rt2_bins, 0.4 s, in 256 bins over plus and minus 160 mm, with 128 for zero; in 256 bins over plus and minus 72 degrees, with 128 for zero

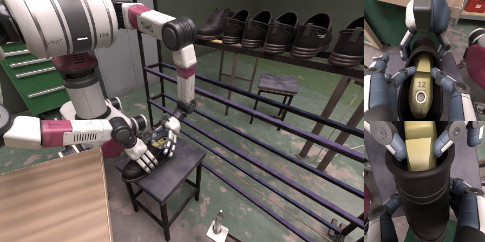R 505 28 518, -1 32 -95, 100 0 -1, 82, tips 0 -48 145, 23 48 147, 0 51 147, -23 52 147. L 504 102 565, 2 -84 -54, -100 -1 -1, 27, tips 0 22 143, 23 -79 145, 0 -23 145, -23 -80 144. Camera 1006 -220 1120, -58 56 -59, 70 72 -1

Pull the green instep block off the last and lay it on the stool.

0 128 128 128 128 128 128 121 128 128 128 128 128 128 128 128 128 128 128 128 128 132 136 129 129 127 231 128 128 128 128 128 128 128 128 128 128 128 128
